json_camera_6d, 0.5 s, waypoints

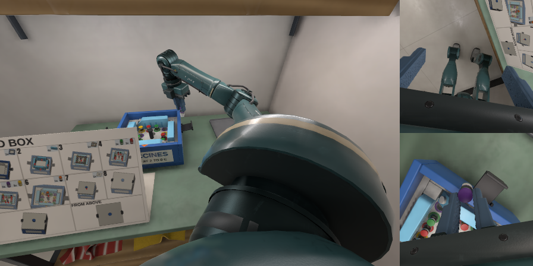R -87 -115 675, 13 68 72, 82 34 -47, 19. L -430 63 114, 0 79 61, 51 -53 68, 110. Base. Head -59 38. Camera 1309, 0 -79 -61
{"right": {"position": [-0.087, -0.115, 0.675], "rotation": [0.561, -0.652, 0.510, 0.817, 0.340, -0.465], "gripper": 0.019}, "left": {"position": [-0.430, 0.063, 0.114], "rotation": [-0.858, -0.316, 0.406, 0.514, -0.525, 0.678], "gripper": 0.110}, "base": [0.000, 0.000, 0.000], "head": [-1.031, 0.660]}

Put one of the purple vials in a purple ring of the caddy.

{"right": {"position": [-0.181, -0.099, 0.696], "rotation": [0.528, -0.674, 0.517, 0.840, 0.326, -0.433], "gripper": 0.011}, "left": {"position": [-0.430, 0.063, 0.114], "rotation": [-0.858, -0.315, 0.406, 0.514, -0.526, 0.678], "gripper": 0.110}, "base": [0.000, 0.000, 0.000], "head": [-1.031, 0.660]}
